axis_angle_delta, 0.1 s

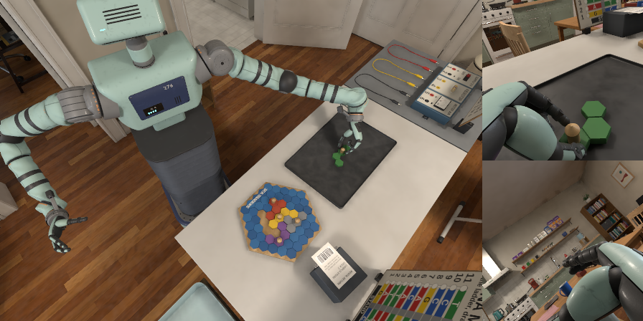R 336 -421 147, 58 80 13, 77 -59 22, 81, tips 13 -10 103, 18 89 104, 3 90 105. L 466 580 33, 5 -58 -81, -100 -9 0, 15, tips 13 -20 105, 13 -59 106, 5 -37 62. Base. Camera 795 -47 930, -47 22 -85, 48 87 -4

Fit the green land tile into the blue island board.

right position: 0.0 0.0 0.0; rotation: 0.94 -0.34 -0.04 0.1
left position: 0.0 -0.2 -0.3; rotation: -0.37 -0.91 0.21 0.1; gripper: 1.5; thumb: 0.0 0.0 0.0; index: 0.0 0.0 0.0; middle: 0.0 0.0 0.0
base: 0.0 0.0 0.0
